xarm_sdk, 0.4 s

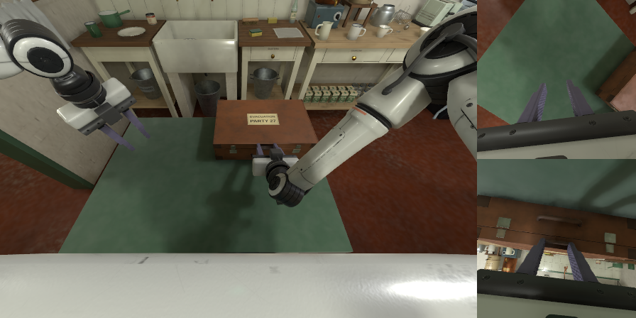R 515 -104 102, 87 1 -49, -1 100 0, 50. L 462 304 201, 18 0 -98, 75 -65 14, 45. Base. Head 0 55. Camera 141 0 559, 57 0 -82, 0 -100 0
right.set_servo_cartesian([514.8, -104.3, 101.8, 179.9, 60.9, -179.6])
right.set_gripper_position(331)
left.set_servo_cartesian([462.4, 303.5, 201.0, 172.2, -6.5, 49.9])
left.set_gripper_position(298)
base.move(0.0, 0.0, 0.0)
head.move(0.0, 55.0)

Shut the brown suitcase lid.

right.set_servo_cartesian([510.4, -105.2, 100.1, 179.9, 59.3, -180.1])
right.set_gripper_position(497)
left.set_servo_cartesian([463.2, 303.3, 201.1, 172.2, -6.5, 49.9])
